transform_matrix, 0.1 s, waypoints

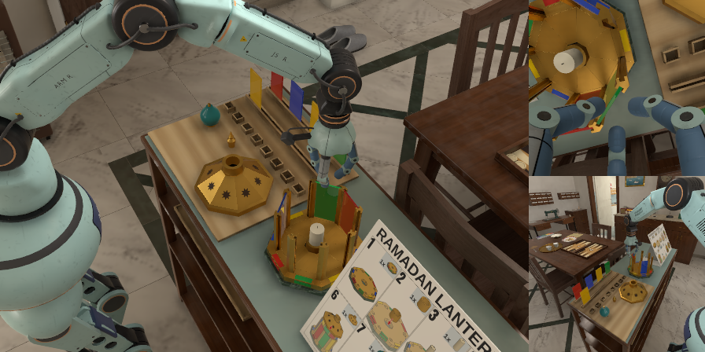R 542 -270 166, -2 -3 -100, 76 65 -3, 27, tips 0 -22 147, 18 11 146, -19 11 146. Base. Camera 29 -915 1052, 33 59 -74, 87 -50 -1
matrix: -0.646 0.763 -0.020 0.542 0.763 0.645 -0.030 -0.270 -0.010 -0.035 -0.999 0.166; gripper: 0.027; thumb: 0.000 -0.022 0.147; index: 0.018 0.011 0.146; middle: -0.019 0.011 0.146
base: 0.000 0.000 0.000

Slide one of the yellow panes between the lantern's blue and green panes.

matrix: -0.548 0.837 -0.015 0.556 0.837 0.547 -0.025 -0.180 -0.013 -0.027 -1.000 0.187; gripper: 0.030; thumb: 0.000 -0.023 0.147; index: 0.020 0.011 0.146; middle: -0.020 0.012 0.146
